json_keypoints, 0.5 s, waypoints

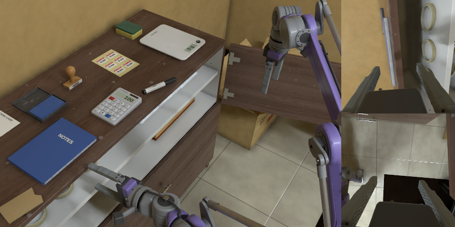R 370 -549 877, 0 0 -100, 0 -100 0, 80. L 610 31 801, 98 0 -18, -18 0 -98, 70. Camera 74 485 1681, 40 -61 -68, -82 -57 3
{"right": {"points": [370.2, -549.2, 997.3, 370.3, -499.2, 877.2, 370.2, -599.2, 877.3]}, "left": {"points": [492.1, 30.3, 821.7, 602.3, 30.8, 756.3, 618.2, 31.0, 844.9]}}

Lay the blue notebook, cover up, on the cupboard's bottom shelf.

{"right": {"points": [370.1, -549.2, 997.2, 370.1, -499.2, 877.2, 370.1, -599.2, 877.2]}, "left": {"points": [561.1, 30.6, 815.4, 671.3, 30.2, 749.9, 687.2, 30.3, 838.5]}}
